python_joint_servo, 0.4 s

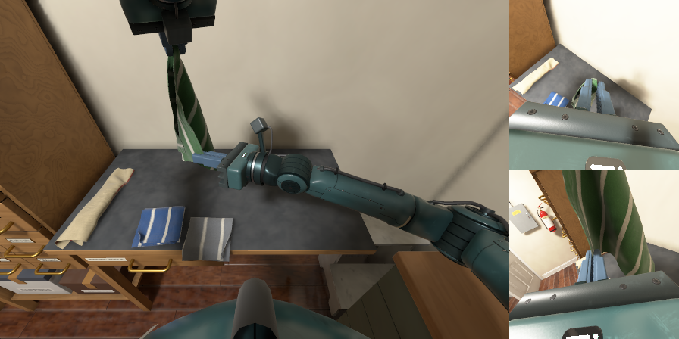R joints 57 27 -72 106 56 -13 14, 469 120 1095, 33 94 -7, 93 -34 -14, 2. L joints 133 27 -102 100 -100 94 -87, 521 139 1299, 69 30 -66, 43 -90 4, 11. Torso joints 446. Base. Head 0 42. Camera 113 0 1380, 74 0 -67, 0 -100 0
right.servo_j([0.994, 0.472, -1.254, 1.853, 0.980, -0.228, 0.245])
right.gripper.move(0.002)
left.servo_j([2.316, 0.475, -1.772, 1.752, -1.746, 1.647, -1.516])
left.gripper.move(0.011)
torso.move(0.446)
base.move(0.000, 0.000, 0.000)
head.move(0.001, 0.735)

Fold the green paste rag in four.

right.servo_j([0.838, 0.428, -1.044, 2.027, 0.618, -0.660, 0.410])
right.gripper.move(0.004)
left.servo_j([2.287, 0.497, -1.729, 1.732, -1.670, 1.629, -1.486])
left.gripper.move(0.006)
